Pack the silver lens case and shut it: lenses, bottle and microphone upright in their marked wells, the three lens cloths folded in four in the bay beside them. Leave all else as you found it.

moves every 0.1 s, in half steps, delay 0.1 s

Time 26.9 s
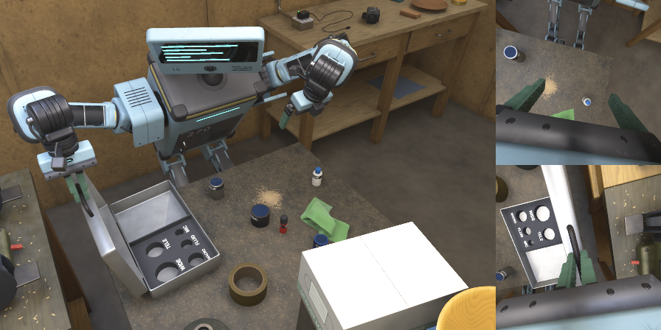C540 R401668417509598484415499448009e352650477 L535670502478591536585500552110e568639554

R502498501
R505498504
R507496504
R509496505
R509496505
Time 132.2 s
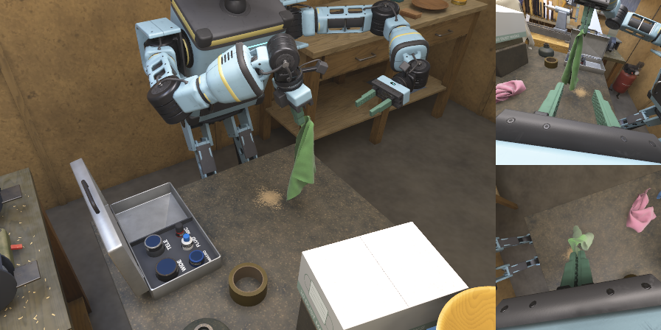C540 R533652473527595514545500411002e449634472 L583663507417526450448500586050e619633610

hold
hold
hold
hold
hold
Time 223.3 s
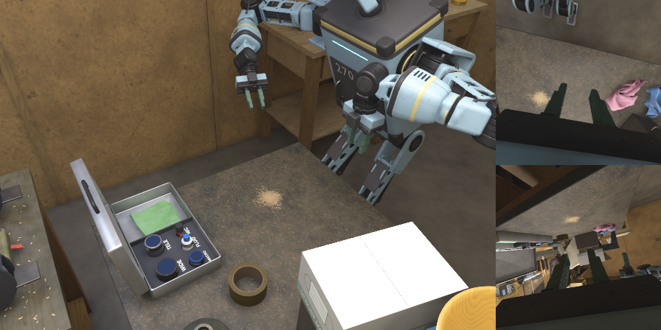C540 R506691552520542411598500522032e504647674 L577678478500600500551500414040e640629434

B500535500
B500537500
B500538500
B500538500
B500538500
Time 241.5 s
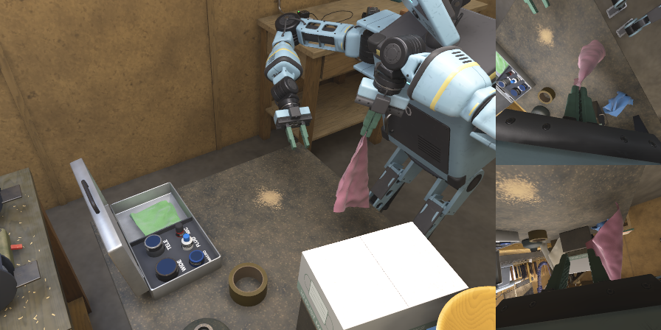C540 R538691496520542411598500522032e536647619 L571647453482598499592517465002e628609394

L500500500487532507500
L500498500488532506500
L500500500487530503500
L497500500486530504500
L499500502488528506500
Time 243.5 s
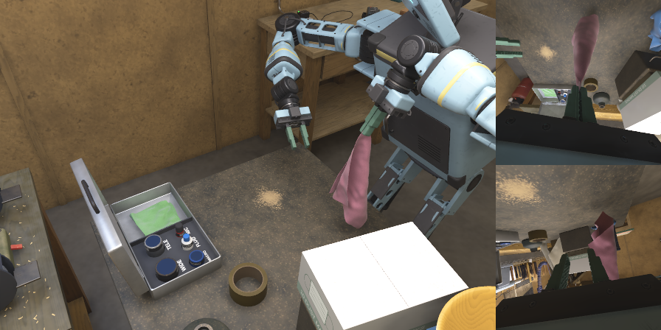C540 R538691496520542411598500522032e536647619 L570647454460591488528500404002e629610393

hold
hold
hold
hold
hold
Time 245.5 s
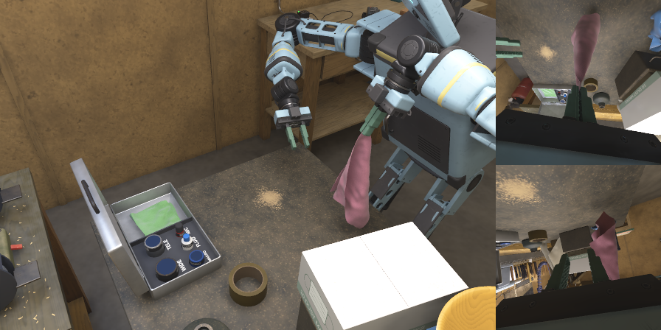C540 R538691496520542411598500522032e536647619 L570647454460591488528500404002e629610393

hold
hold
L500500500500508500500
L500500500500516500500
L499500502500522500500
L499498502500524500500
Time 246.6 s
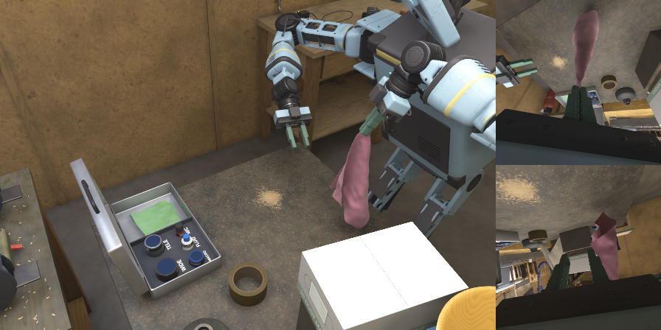C540 R538691496520542411598500522032e536647619 L570647454458591503492500400002e633615389

L497500503502534501500
L497498503502534501500
L497498503500534500500
L499500502500532500500
L499500502500530500500
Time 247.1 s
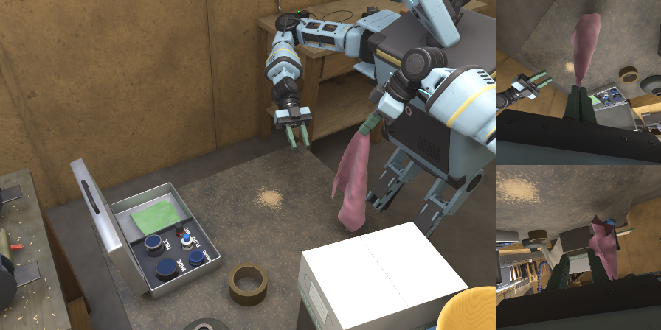C540 R538691496520542411598500522032e536647619 L569647455461591517461500408002e635620387

L499500502500528500500
L497500503500526500500
L497500503500522500500
L499500502500518500500
L500500500500510500500
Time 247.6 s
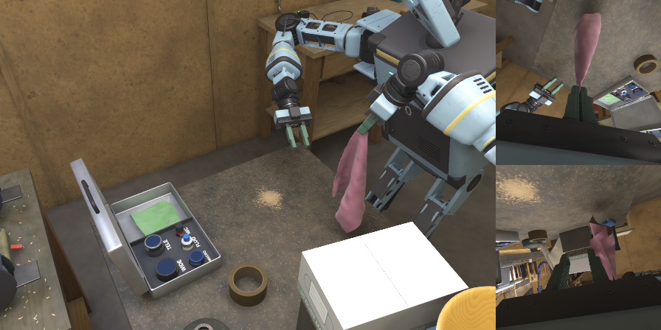C540 R538691496520542411598500522032e536647619 L569646456466591526440500420002e634624386

L500500500500504500500
hold
hold
hold
hold
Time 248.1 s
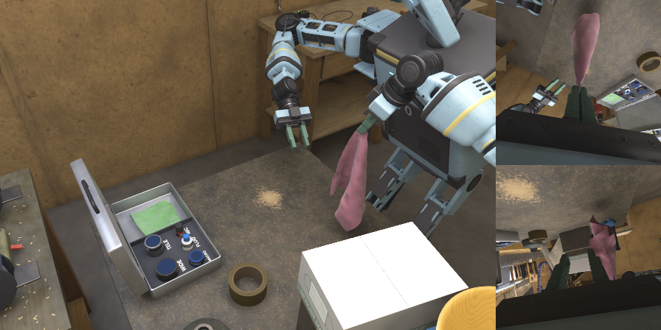C540 R538691496520542411598500522032e536647619 L569646456467591527437500422002e634624386

hold
hold
hold
hold
hold
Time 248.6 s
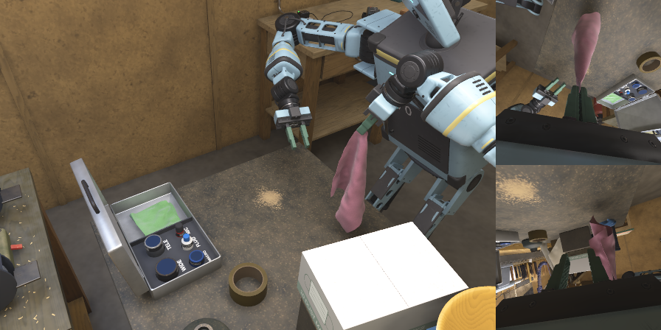C540 R538691496520542411598500522032e536647619 L569646456467591527437500422002e634624386

hold
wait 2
R506502492498496499496
R513502484496490499500
R519504474493486496500
R524504468491486495500
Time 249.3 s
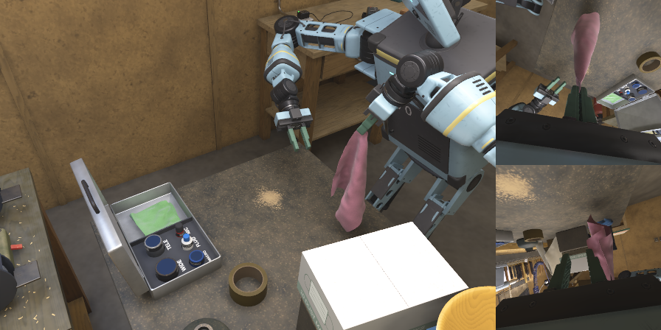C540 R540692494524540412596500526028e535649617 L569646456467591527437500422002e634624386

R529504462491484495500
R531504458493482496500
R533506457491482495500
R534506455490482497500
R533506457490482497500
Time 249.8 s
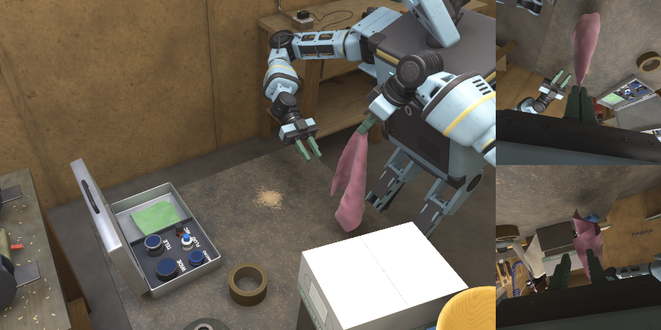C540 R548693483540531414591498542028e530658607 L569646456467591527437500422002e634624386

R531506458491482495500
R530506460491484495500
R526504465493484496500
R520504472493486496500
R514502480494490498500
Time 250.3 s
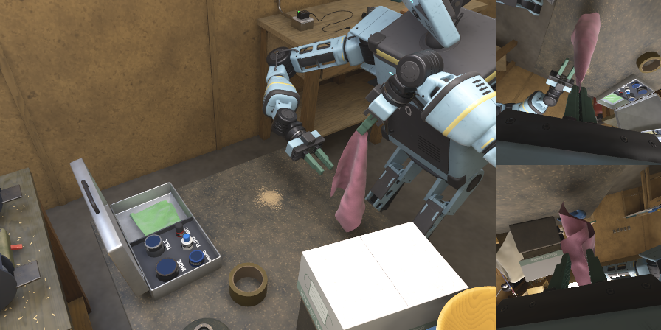C540 R556694472555523420583499556028e528669593 L569646456467591527437500422002e634624386

R508502491
hold
R500500500500500500500
hold
R501500498
R505502494
R510504490
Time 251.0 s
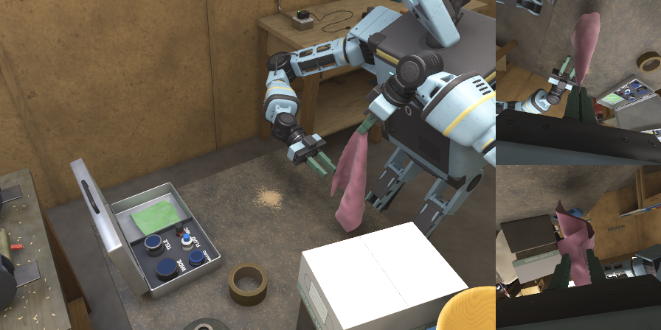C540 R558695470558521421581500559028e528672590 L569646456467591527437500422002e634624386

R513504487
R514502486
R514502486
R513504487
R513504487
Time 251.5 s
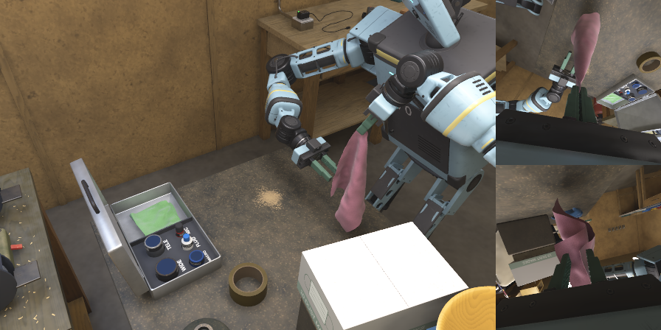C540 R561696467558521421581500559028e528673586 L569646456467591527437500422002e634624386

R513502487
R509502492
hold
hold
hold
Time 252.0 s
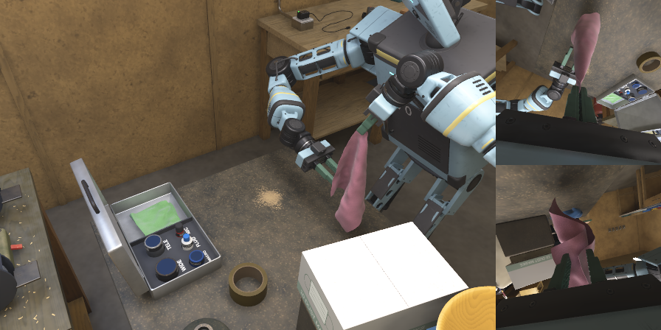C540 R563696464558521421581500559028e528674584 L569646456467591527437500422002e634624386

R499500502500498500494
hold
R500500500500500500494
hold
R500500500500500500494
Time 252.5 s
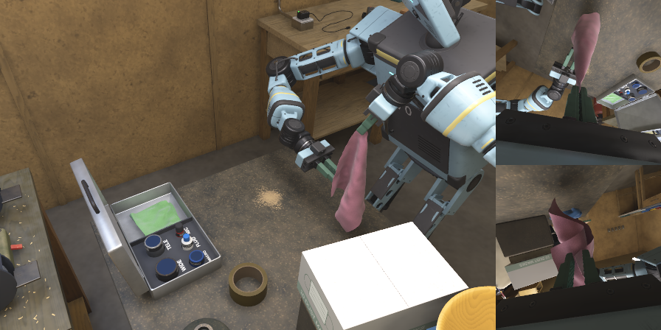C540 R563696465558521421580500559016e528674584 L569646456467591527437500422002e634624386

hold
R498500499500500500497
hold
R500500500500500500497
hold
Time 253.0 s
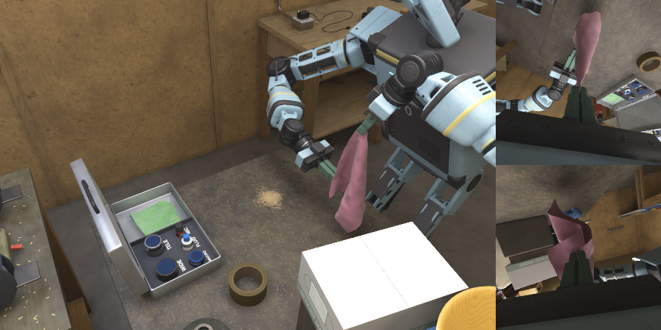C540 R563696464558521421580500559002e528674584 L569646456467591527437500422002e634624386

hold
hold
hold
R500500500500500500504
hold
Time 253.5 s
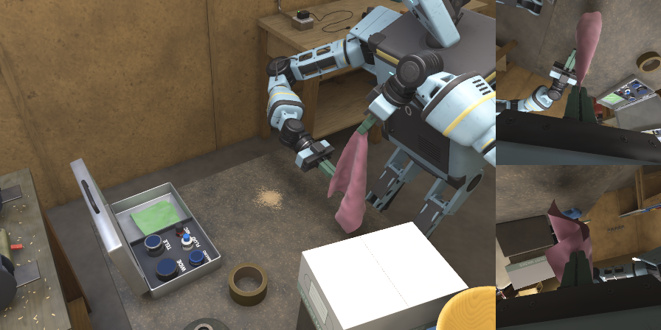C540 R563696464558521421580500559002e528674584 L569646456467591527437500422002e634624386

hold
hold
hold
hold
hold
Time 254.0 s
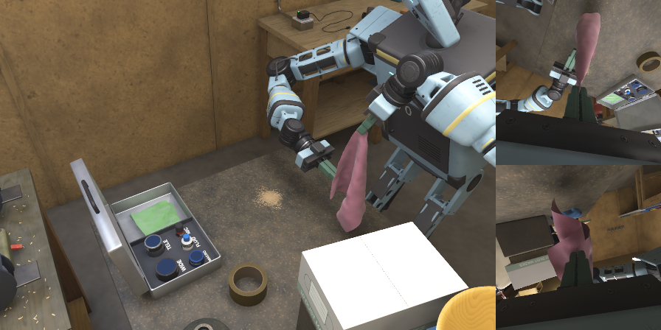C540 R563696464558521421580500559002e528674584 L569646456467591527437500422002e634624386

hold
hold
hold
hold
hold
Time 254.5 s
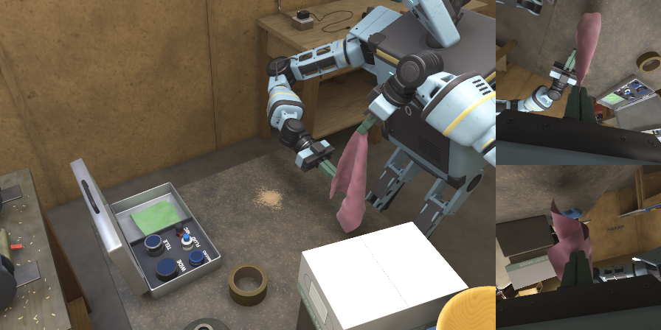C540 R563696464558521421580500559002e528674584 L569646456467591527437500422002e634624386

hold
hold
R495496506502502501500 L502500501498492499500
R491494514505502504500 L502500501497482497500e498480506
R490492518506500505500 L502498504495480496500
R492492516506498505500 L501498506497480495500
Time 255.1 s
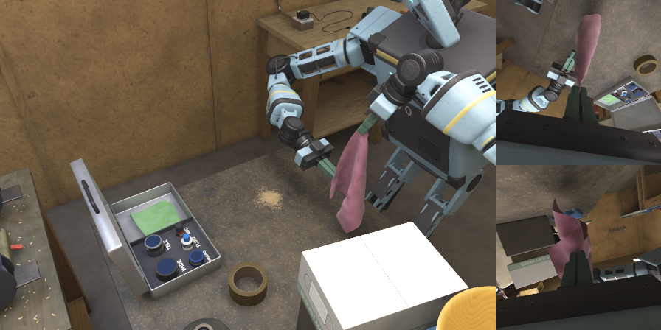C540 R562696466557523421581500559002e527672585 L569647456466591523443500418002e634622386

R489494517506498505500 L501500506498478496500
R489494517508500506500 L502500504498476496500
R490492518508500506500 L502500504498476496500
R489490520508500506500 L501500506498476496500
R488492521509498505500 L501502506497474495500
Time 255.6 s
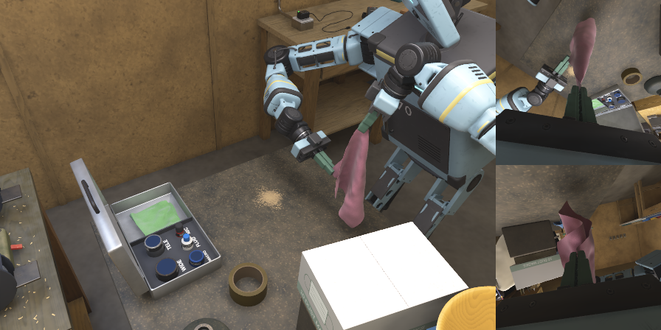C540 R560693471556531423581501559002e525664589 L569646457466593514461500408002e631618389

R486492520509498505500 L501500506498474493500
R486492520508500506500 L501500506499474494500
R488490521509500508500 L501502508499474494500e489478514
R488490521509498508500 L501502508499472494500
R488490521508498506500 L501502508499472494500
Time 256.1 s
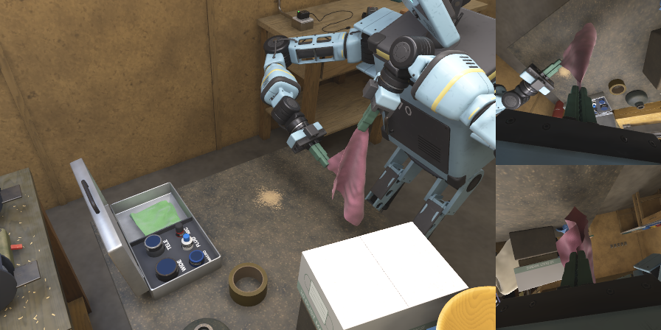C540 R556691476554540426580500559002e525656593 L570647459469595504485500401002e627613393

R487494523509500505500 L499506507501472493500
R485490521509500508500 L499502507501472493500
R487490523509498508500 L501504508499470494500
R487490523509498508500 L500504510499470494500
R487490523509498508500 L498504509502470494500
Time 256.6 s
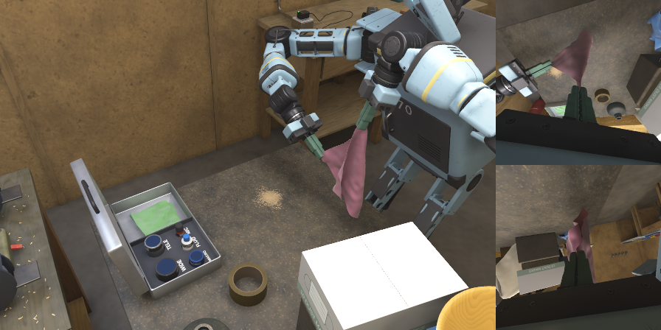C540 R553688482552550431580500560002e525650596 L570648461475597496513500401002e623609398

R487490523509500508500 L498504509502470494500e490482518
R485490524511500506500 L500506510502470494500
R485490524511498506500 L498506512502470494500
R484488523509498508500 L498506512502470494500
R484490523509500508500 L498506512505468494500
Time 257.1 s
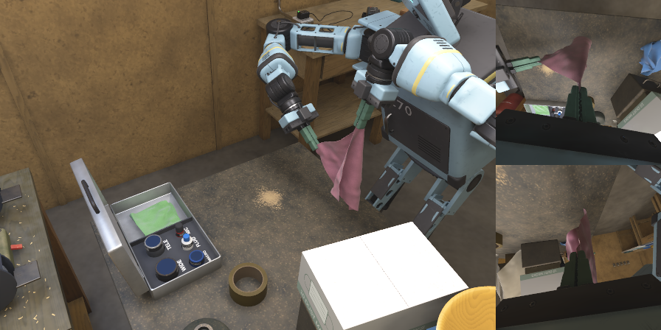C540 R549686489549559436579500561002e526644600 L569649464482598492540500409002e619605402

R487490523509500508500 L498506512505468494500
R488490524511498509500 L498508512504470495500
R485490524511498509500 L498508512504470495500
R485490524509500508500 L497508513505468494500
R485490524509500508500 L496508512505468494500
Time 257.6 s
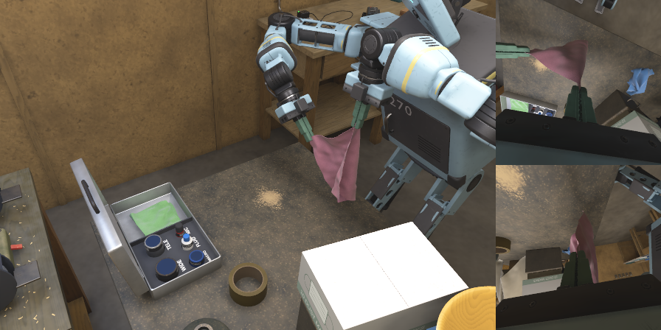C540 R545683496545568442579500562002e527640604 L569651467490599491565500424002e615604406

R484488526509498508500 L497508513505468497500
R485488524509498508500e505480509 L497508513505468497500e494494511
R485490524509500508500 L497510513505470497500e494494511
R485490524512500507500 L497510513505470497500e494498508
R485490524512498507500 L496510515507468498500e495498506
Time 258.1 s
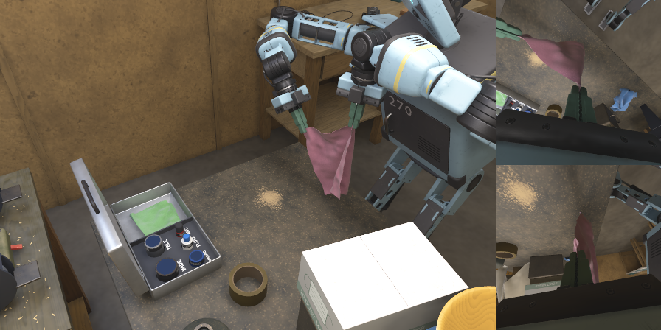C540 R541680502540576449579501562002e529635607 L568653471497600494585500447002e613603409

R484490523509498508500 L494510513507468498500
R484490523509500508500 L496510515507470498500
R487490523509500508500 L496510515507470498500
R487488523509498508500 L496510515507470498500
R487490523509498508500 L494510513508470499500
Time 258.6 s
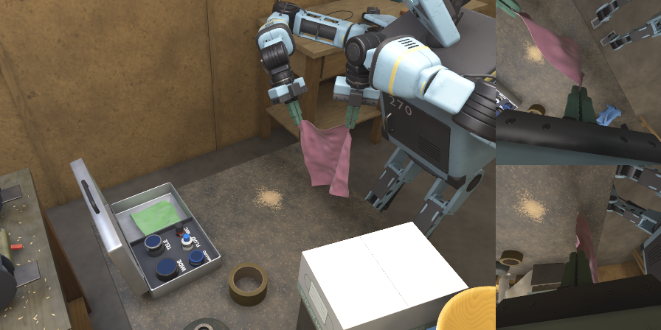C540 R537677510534584457578500562002e530632609 L567656475500600500597500478002e611604411

R487490523509500508500 L494510513507470501500
R487490523509500508500 L496512515506470499500
R487490523509498508500 L495512516506472499500
R487492523509498508500 L495512516507472501500
R487492523508500506500 L494512513507472501500
